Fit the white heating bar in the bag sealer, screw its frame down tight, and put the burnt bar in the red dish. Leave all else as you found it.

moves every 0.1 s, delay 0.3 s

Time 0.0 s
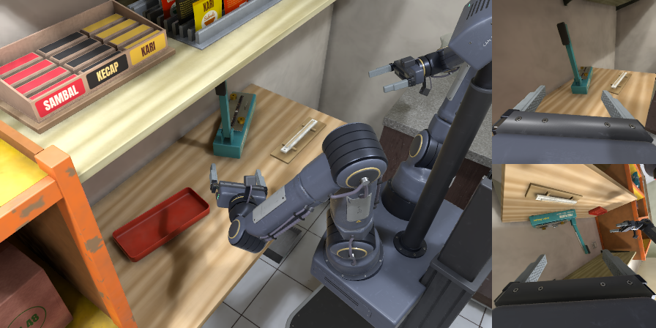C545 R605689540405524482514482403110e657624491 L494694445486513598596528510110e547623383

hold
R500502499 L500502499
R500509499e500509501 L500509499e499509500
R501518500e500518501 L500518500e499518500
R501525500e500524502 L501525500e498524500
R500525500e500523503 L501526500e496523501
R500523499e500522501 L501523499e498522501
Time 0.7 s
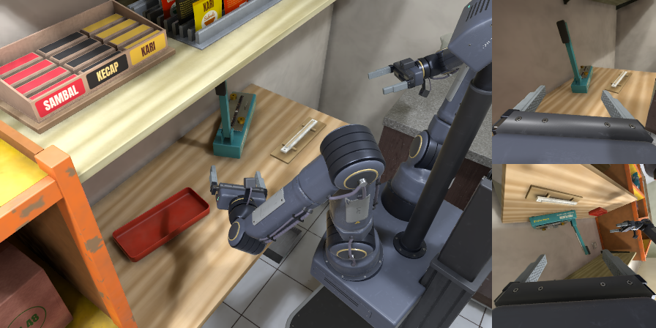C545 R605692539405524482514482403110e657625492 L494697445486513598596528510110e547624383

R500519499e500521498 L500518499e503521500
R501511499e499517495 L500510499e508517499
L500504500e506509499
hold
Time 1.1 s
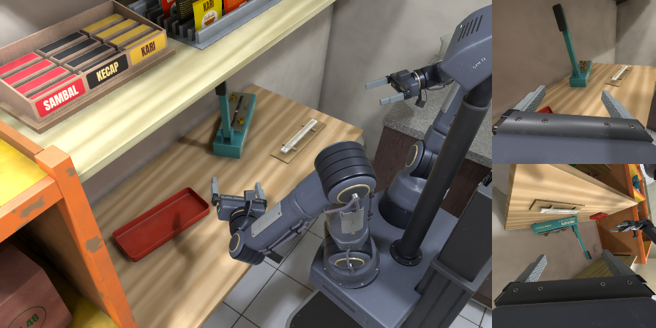C545 R605703540405524482514482403110e657635493 L494708445486513598596527510110e545634383

hold
hold
hold
B501500503
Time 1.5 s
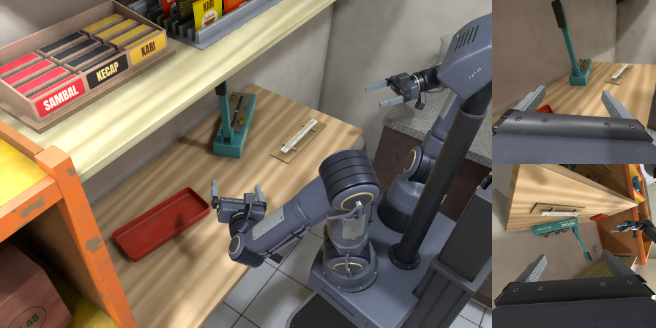C545 R606704540405524482514482403110e657639491 L494709445486513598596528510110e548638383

B502500513
B505499528
B508498543
B511498555
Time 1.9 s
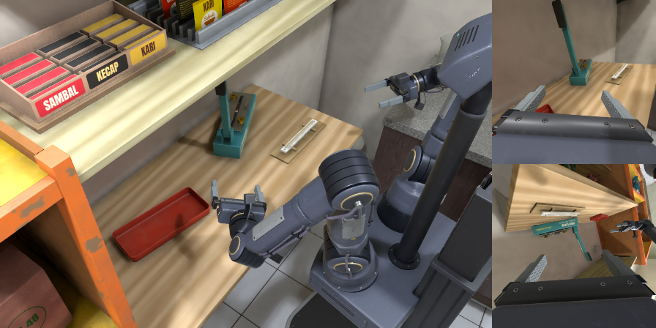C545 R605704540405524481515482403110e657639491 L494709445485513598596528510110e547638383

B512498564
B514498572
B514498576
B514498575
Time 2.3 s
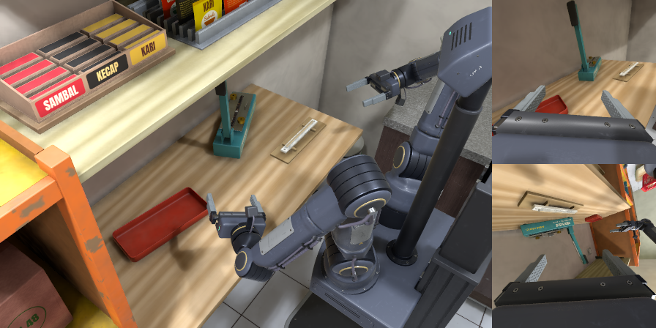C545 R588704541408524469528482406110e648639499 L490709432473513595593528523110e551638379

B514498573
B513498565
B511499557
B508499546
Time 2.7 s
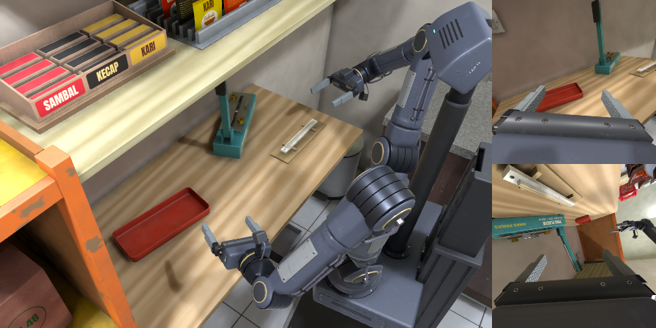C545 R560704538417524449547482414110e628639510 L488709411453513587586528543110e559638372

B506499533
B503499517
hold
hold
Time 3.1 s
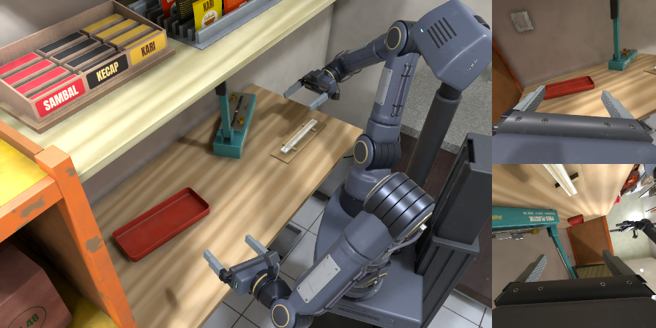C545 R541704532426525437560482422110e611639515 L490710396440513579579527555110e567638368

hold
hold
R499500500501499500460
R494502503503497499460
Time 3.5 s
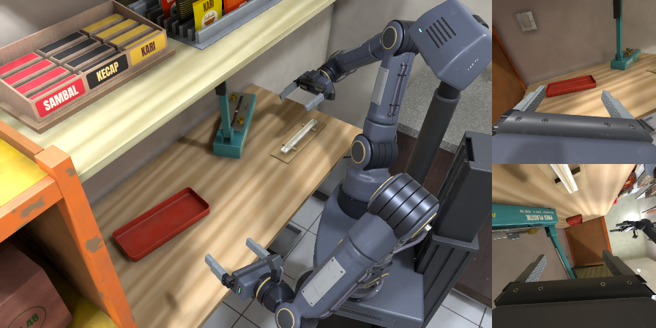C545 R539704532427524436562482423110e608639516 L490709394438513578578528557110e568638367

R488504507506493498460
R479507513511488496460
R472509518516484495460
R467511521518482495460
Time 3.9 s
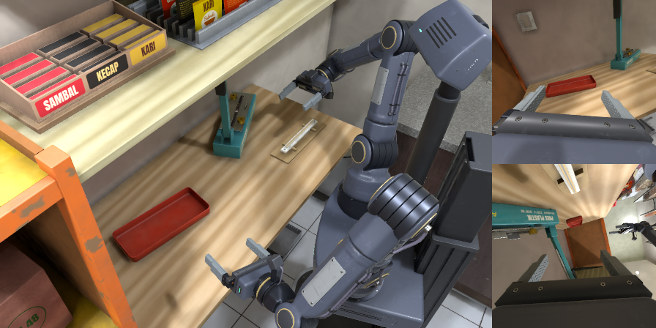C545 R537705532429527435564484425095e608639517 L490709394438513578578528557110e568638367

R465512522519481494460
R463512524520480494466
R465511524519481494500
R465511524519481494500
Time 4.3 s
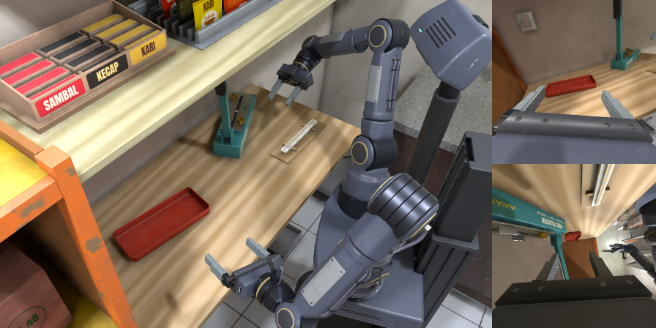C545 R525709540449547428579494440052e602643528 L490709394438513578578528557110e568638367

R468510522518483495500
R473508519516485496500
R479507516513488496500
R485505512509491497500
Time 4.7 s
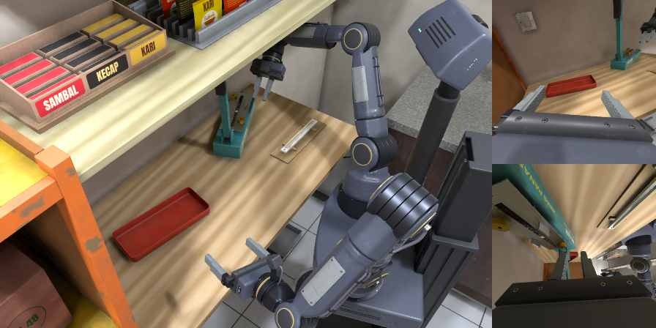C545 R510714550474569433593500463025e586652540 L490709394438513578578528557110e568638367

R490503508506494498500
hold
hold
R501499500
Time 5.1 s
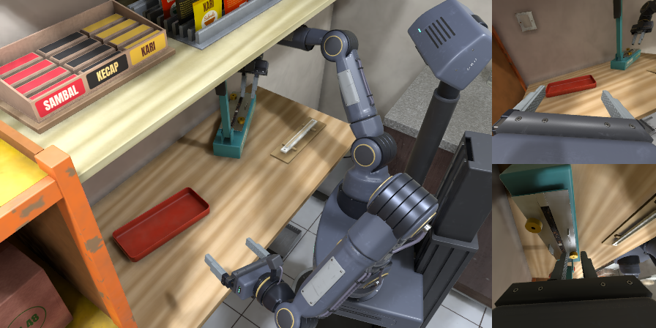C545 R501717556488581442598500479025e573660544 L490709394438513578578528557110e568638367

hold
hold
R501499499
hold
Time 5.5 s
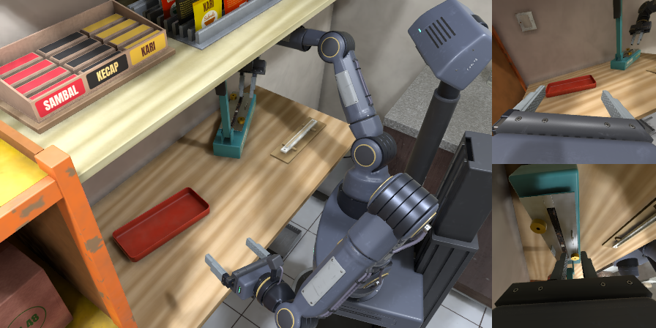C545 R501717557489582444598500481025e570661544 L490709394438513578578528557110e568638367

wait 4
R502499499
hold
hold
hold
R500506499
R500514499
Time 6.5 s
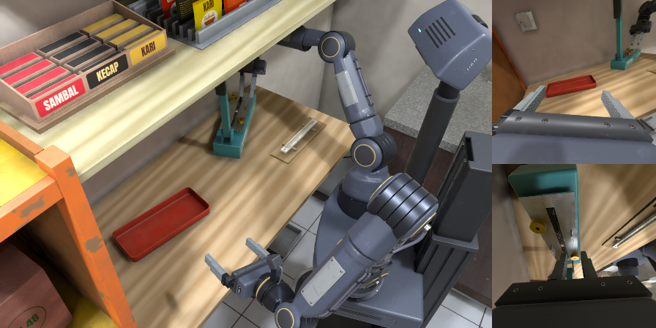C545 R501717557489582443598500480025e571661544 L490709394438513578578528557110e568638367

R501519499501499500500
R501519499
R501515499
R501510500
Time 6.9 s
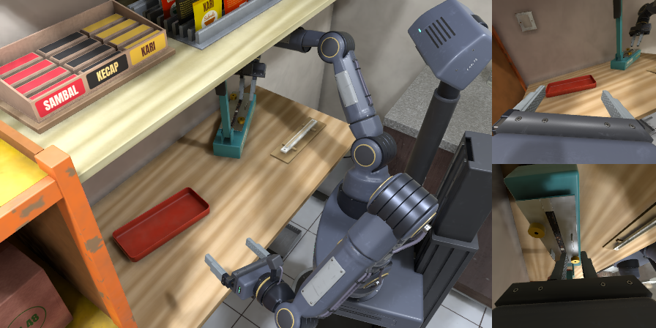C545 R501721557489582444598500480025e570661544 L490709394438513578578528557110e568638367

R501505500
hold
hold
R501499500500500500474
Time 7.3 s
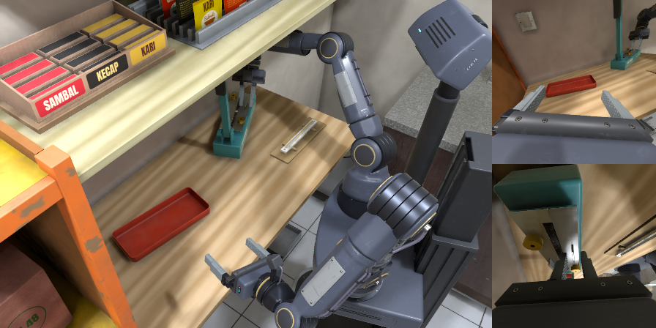C545 R501727557489582444598500481025e570662545 L490709394438513578578528557110e568638367

R501499500
hold
hold
hold
hold
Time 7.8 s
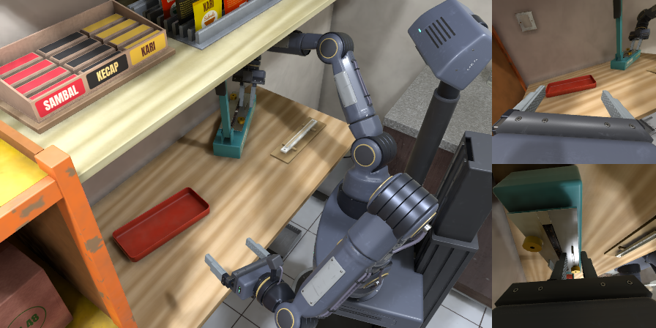C545 R501727557489582444598500481021e570662545 L490709394438513578578528557110e568638367

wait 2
R505499498500503500500
R509499496500506500500
R511499495500507500500
R510499495500506500500
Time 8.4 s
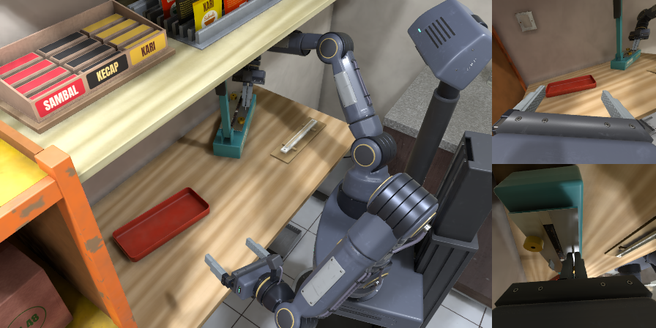C545 R501727557489582444598500481003e570662545 L490709394438513578578528557110e568638367

R506499496
R503499497
hold
hold
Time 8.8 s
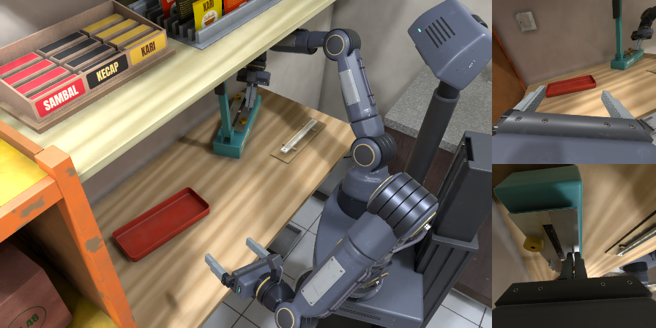C545 R504727556484582445596500473003e575659544 L490709394438513578578528557110e568638367

R501499499500500500500
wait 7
R501499499500500500523
hold
hold
hold
hold
hold
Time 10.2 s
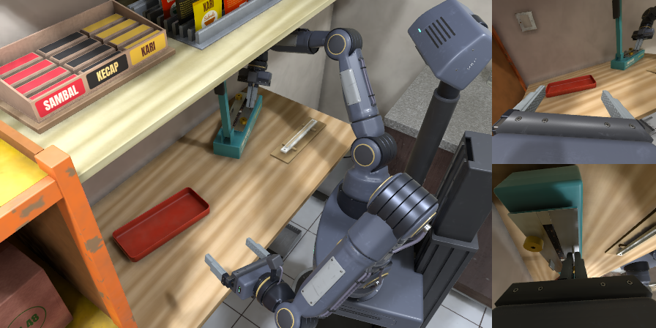C545 R504727556484582445596500472003e575658544 L490709394438513578578528557110e568638367

hold
hold
R501492499
R501485498500500500516
R501481499502502499500
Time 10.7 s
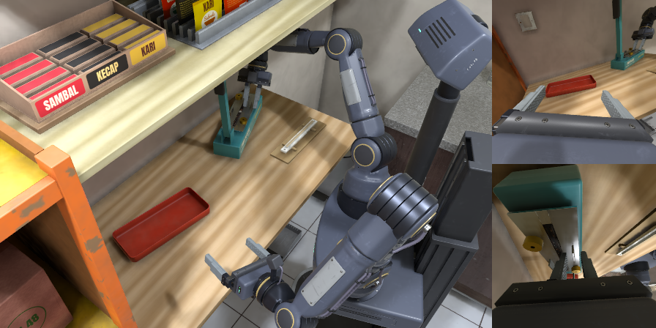C545 R504727556484582445596500472026e575658543 L490709394438513578578528557110e568638367

R500482500504506498500
R498484504508513496500
R495488508511518494500
R491492513513522491500
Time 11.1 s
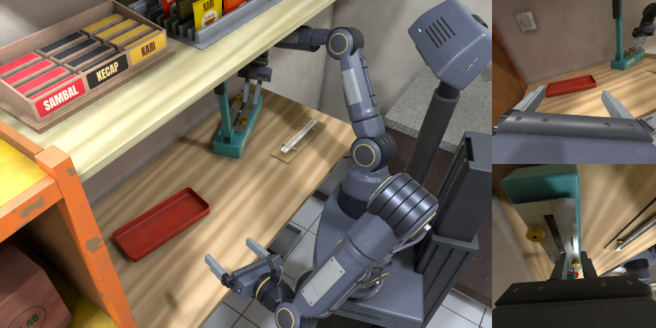C545 R504721555484583447595500470026e576657542 L490709394438513578578528557110e568638367

R488496517513523489500
R487498520513524489500
R487499520513525489500
R488498519513524489500
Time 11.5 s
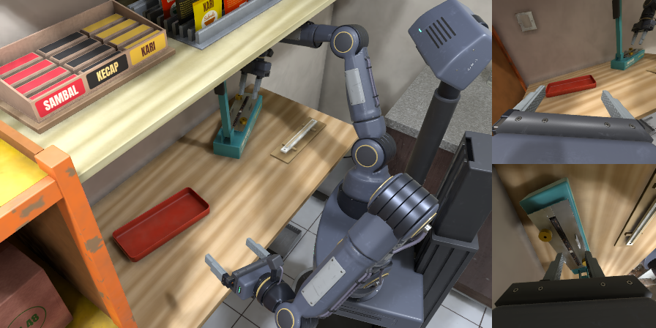C545 R501717559481592465584497446042e577652537 L490709394438513578578528557110e568638367

R490499517512522489500
R494501513510519490500
R497504508508516491500
R500505504505511494500
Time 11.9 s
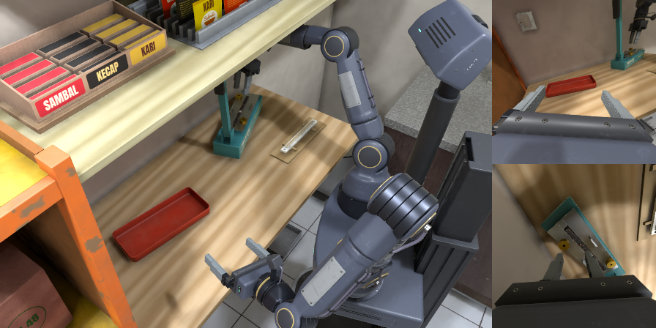C545 R496717568489599488560498420042e570653533 L490709394438513578578528557110e568638367

R501504502503507496500
R502502500501503498500
hold
hold
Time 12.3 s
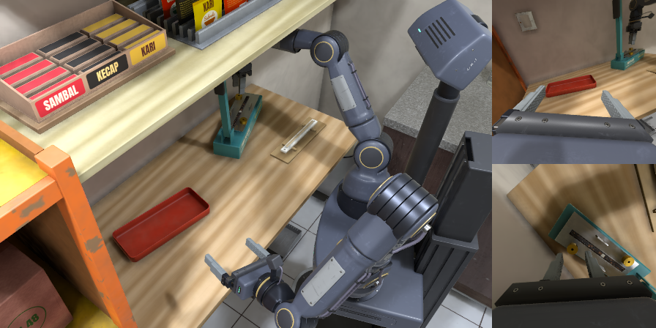C545 R494719571499600500542500409042e562655531 L490710394438513578578527557110e568638367

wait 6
R501506501500502500494
R501513503500504500500
R501517502500504500500
R501517501
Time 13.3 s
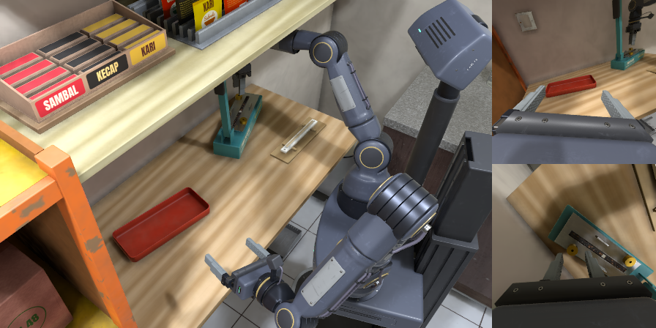C545 R494719571500600500541500409042e562655531 L490710394438513578578528557110e568638367

R501514500
R501509500
hold
hold
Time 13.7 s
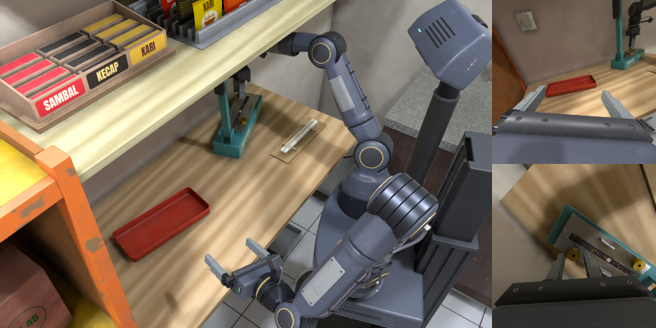C545 R494726572500600500537500407036e561656531 L490710394438513578578528557110e568638367

hold
R500499499500500500479
hold
hold
R501499500
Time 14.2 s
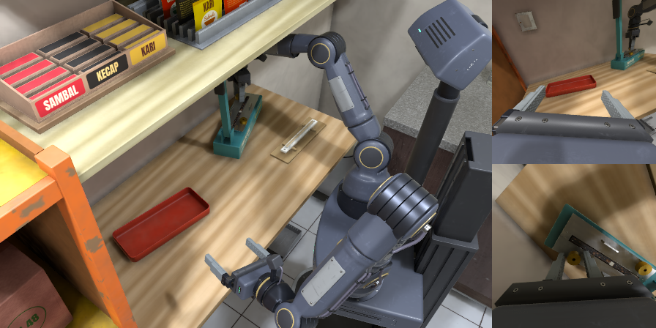C545 R495728572500600500537500407036e561656532 L490709394438513578578528557110e568638367

hold
hold
hold
hold
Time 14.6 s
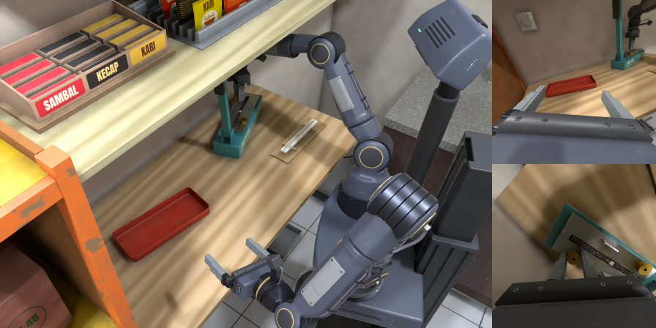C545 R494728572500600500537500407025e560656531 L490710394438513578578528557110e568638367

R501499500500496500500
R501499500500489500500
R501499500500480500500
R501499500500471500500
R501499500500459500500
R501499500500449500500
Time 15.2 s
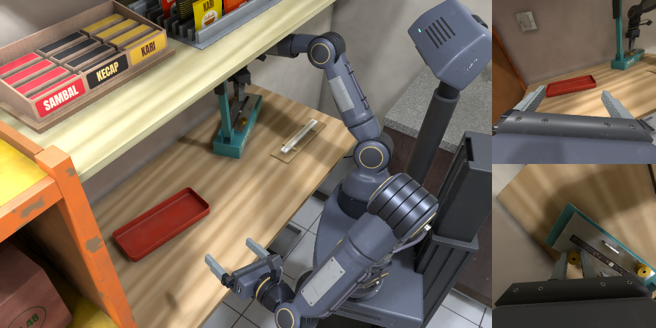C545 R494728572500600500543500410024e561657532 L490709394438513578578528557110e568638367

R501499500500444500500
R501499500500443500500e506504511
R501499500500443500500
R501499500500443500500
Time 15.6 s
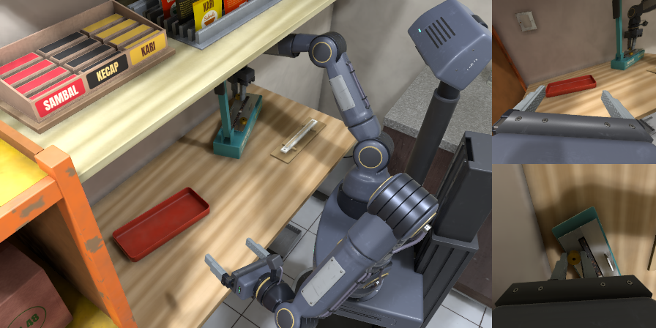C545 R494728572500600500584500446024e562657534 L490709394438513578578528557110e568638367

R501499500500443500500
R501499500500443500500
R501499500500444500500
R501499500500443500500
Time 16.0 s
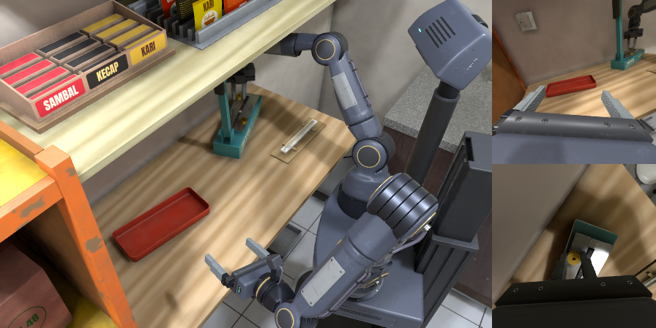C545 R494728572500600500597500524024e564658537 L490709394438513578578528557110e568638367

R501499500500443500500
R501499500500443500500
R501499500500443500500
R501499500500443500500e503507509
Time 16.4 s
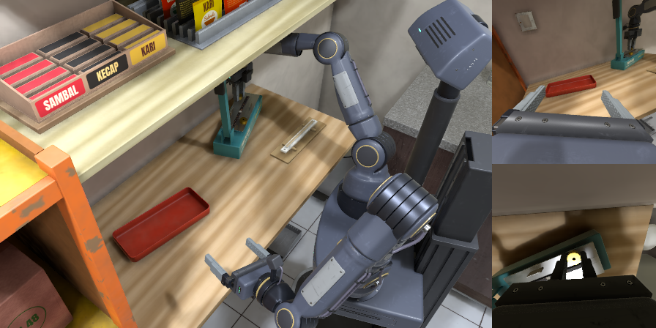C545 R494728572500600500549500587024e566660540 L490710394438513578578528557110e568638367

R501499499500443500500
R501499499500443500500
R501499499500443500500
R501499499500442500500
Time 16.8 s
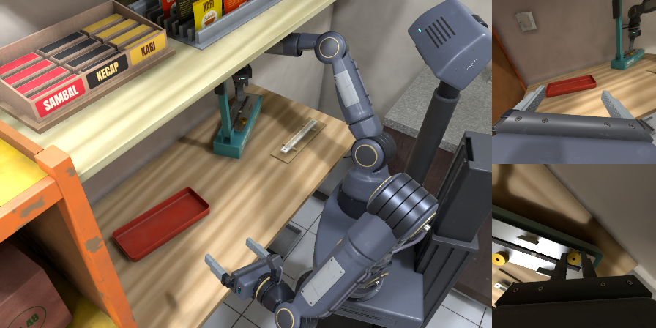C545 R494728572500600500470500595024e567662543 L490710394438513578578527557110e568638367

R501499499500443500500
R501499499500447500500
R501499499500465500500
R501499499500487500500
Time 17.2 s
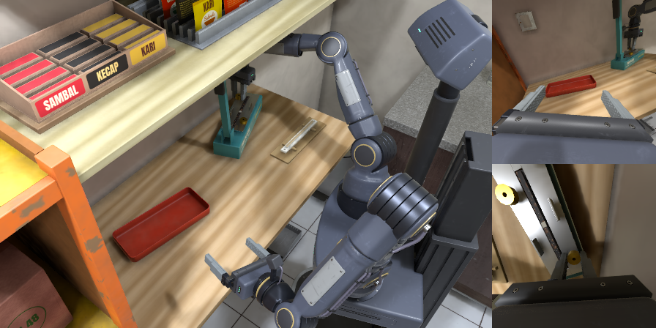C545 R494728572500600500410500543024e568664546 L490709394438513578578528557110e568638367

hold
hold
R501499499500504500512
R501499499500511500500
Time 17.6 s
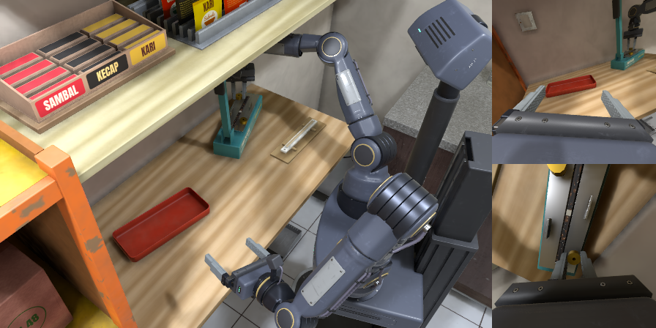C545 R494728572500600500400500494024e569665547 L490709394438513578578528557110e568638367

R501499499500528500500
R501499499500544500500e499498497
R501499500500552500500
R501499500500554500500
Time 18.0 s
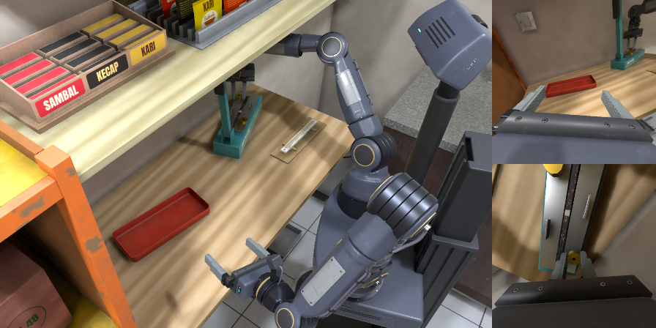C545 R494728572500600500400500500026e569665547 L490709394438513578578528557110e568638367

R501499500500556500500
R501499499500555500500
R501500500500555500500
R500499500500554500500
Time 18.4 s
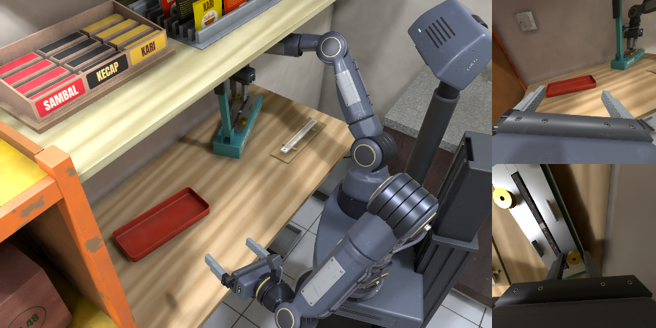C545 R494728572500600500423500564036e568663545 L490709394438513578578528557110e568638367

R501499500500554500500
R501499499500555500500
R501499499500554500500e498498496
R500499499500555500500
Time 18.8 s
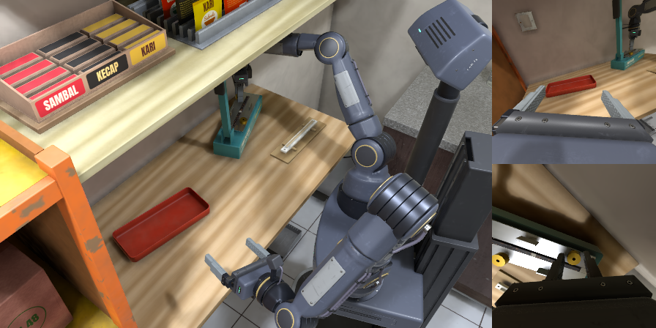C545 R494728572500600500491500600036e566661542 L490709394438513578578528557110e568638367

R501499500500555500500
R501499500500554500500
R501499500500555500500
R501499500500554500500
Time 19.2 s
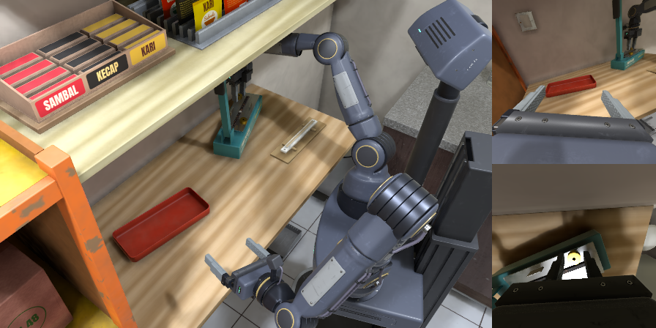C545 R494728572500600500565500576036e565660540 L490710394438513578578528557110e568638367

R501499499500556500500
R501499499500555500500
R501500500500554500500
R501500500500555500485
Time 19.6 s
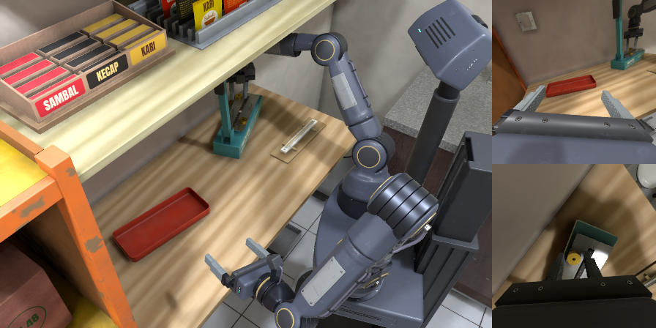C545 R494728572500600500600500508036e563658537 L490709394438513578578528557110e568638367

R501499499500554500500
R501499499500547500500e498498496
R501499500501510500500
R501500500501471500500
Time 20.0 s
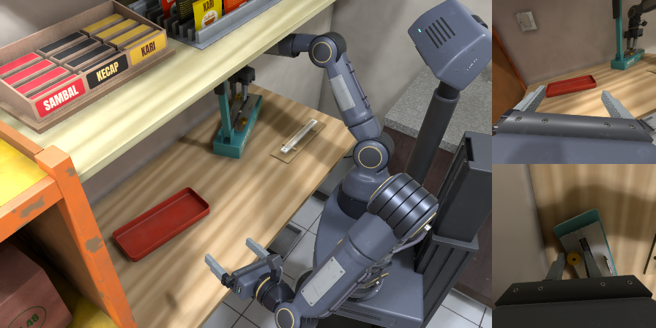C545 R494728572500600500576500435036e561657533 L490709394438513578578528557110e568638367

R501499500500448500496
R501499500500444500500
R501499500500444500500
R501499500500444500500
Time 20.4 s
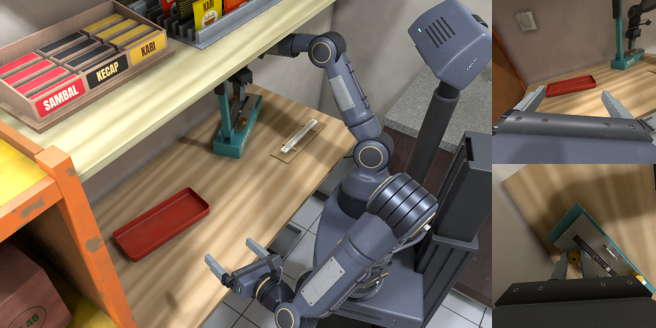C545 R494728572500600500562500422024e561657533 L490709394438513578578528557110e568638367

R501499500500444500500
R501499500500445500500
R501499500500444500500
R501499500500445500500e505506510
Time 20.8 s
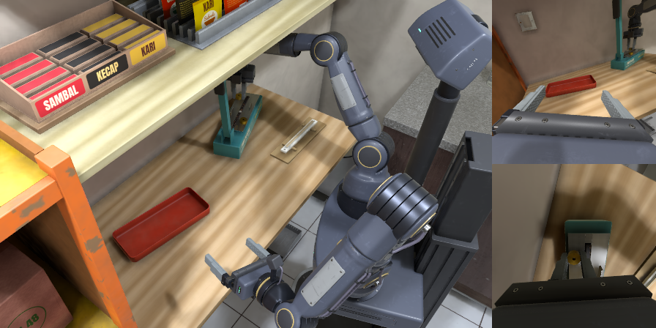C545 R494728572500600500600500491023e563658536 L490710394438513578578527557110e568638367

R501499500500445500500
R501499500500445500500
R501499500500444500500
R501499500500444500500
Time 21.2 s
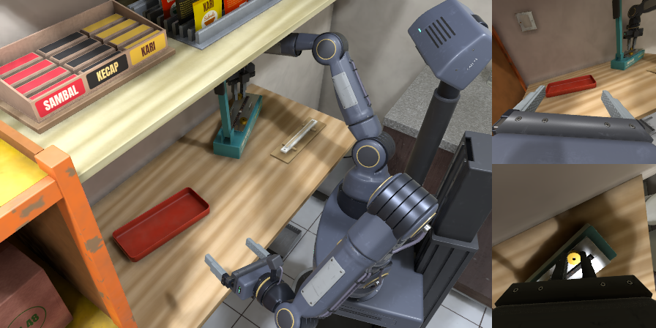C545 R494728572500600500576500565023e565659539 L490710394438513578578527557110e568638367

R501499500500444500500
R501499500500445500500
R501499500500444500500
R501499499500444500500
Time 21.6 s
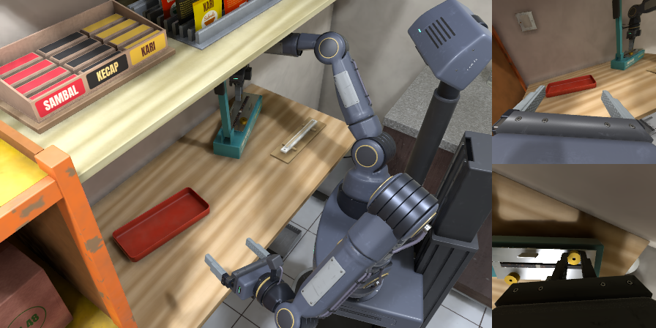C545 R494728572500600500506500600023e567661542 L490709394438513578578528557110e568638367

R501499499500444500500
R501499499500444500513
R501499499500445500500e502508509
R501499499500448500500
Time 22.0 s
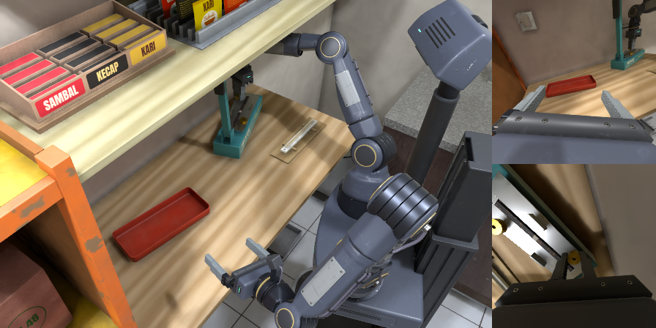C545 R494728572500600500433500574023e568662544 L490710394438513578578528557110e568638367

R501499499500465500500
hold
hold
hold
